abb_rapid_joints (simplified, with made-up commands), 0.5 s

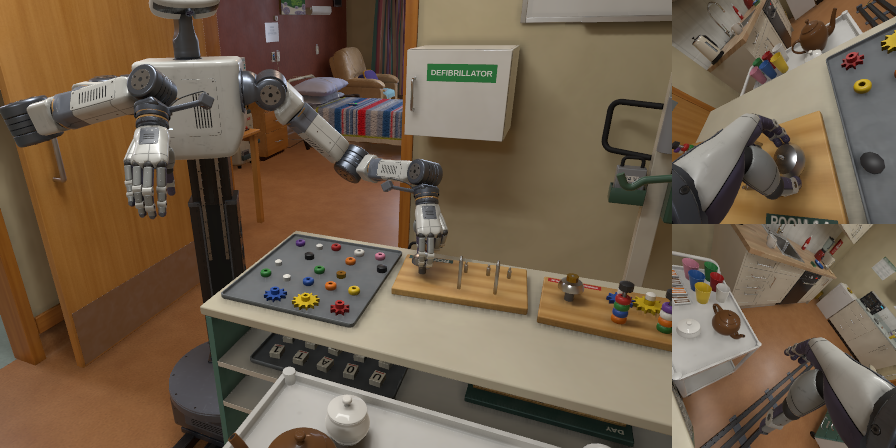R joints 88 13 -76 86 -128 90 -112, 625 20 329, 0 0 -100, 100 0 0, 96, tips 15 -12 123, 21 106 124, 4 106 125, -13 107 122, -28 104 102. L joints -8 44 32 86 62 -69 -33, 435 591 67, 0 0 -100, -100 10 0, 53, tips 15 -10 124, 24 -78 125, 7 -79 125, -10 -42 56, -22 -41 52. Torso joints 796. Base. Camera 1531 250 640, -92 10 -39, 11 99 -2
T_ROB_R: MoveAbsJ [88.2,13.3,-76.0,86.0,-127.7,90.3,-112.3], v10, fine, tool0;
T_ROB_R: g_MoveTo 96.0;
T_ROB_R: Set_thumb [14.9,-12.0,123.1];
T_ROB_R: Set_index [21.1,105.6,124.2];
T_ROB_R: Set_middle [3.9,106.3,125.3];
T_ROB_R: Set_ring [-12.5,106.7,121.6];
T_ROB_R: Set_little [-28.1,104.4,102.2];
T_ROB_L: MoveAbsJ [-8.4,43.7,31.5,86.0,61.7,-69.0,-33.0], v10, fine, tool0;
T_ROB_L: g_MoveTo 52.8;
T_ROB_L: Set_thumb [14.8,-10.4,124.2];
T_ROB_L: Set_index [24.1,-77.8,125.1];
T_ROB_L: Set_middle [6.8,-78.7,125.2];
T_ROB_L: Set_ring [-9.9,-42.3,56.2];
T_ROB_L: Set_little [-22.2,-40.6,51.6];
Set_torso [795.9];
Set_base [0.0,0.0,0.0];

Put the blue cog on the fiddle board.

T_ROB_L: MoveAbsJ [-8.4,43.7,31.6,86.0,61.7,-69.0,-32.9], v10, fine, tool0;
T_ROB_L: g_MoveTo 62.2;
T_ROB_L: Set_thumb [14.8,-7.7,124.2];
T_ROB_L: Set_index [24.1,-85.9,125.1];
T_ROB_L: Set_middle [6.8,-85.8,125.2];
T_ROB_L: Set_ring [-9.8,-41.2,63.4];
T_ROB_L: Set_little [-21.2,-39.3,58.7];
